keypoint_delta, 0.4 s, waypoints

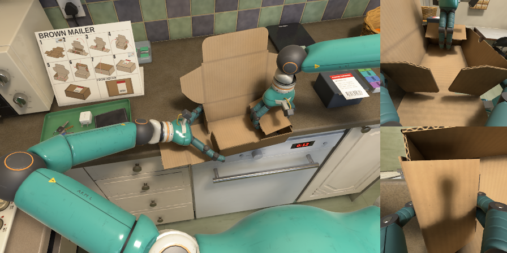R 225 637 514, -3 100 -1, -98 -4 -19, 74, tips 0 -46 145, 12 45 147, -12 45 146. L 46 632 473, 91 35 24, 26 0 -97, 126, tips 0 102 126, 12 -103 129, -12 -103 129. Base. Camera 1617, -4 79 62, 100 5 0

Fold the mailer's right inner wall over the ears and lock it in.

R500500500496500499505500501t500499500i500500500m500500500 L505500501500500505502499496t500500500i500501500m500501500 B500500500
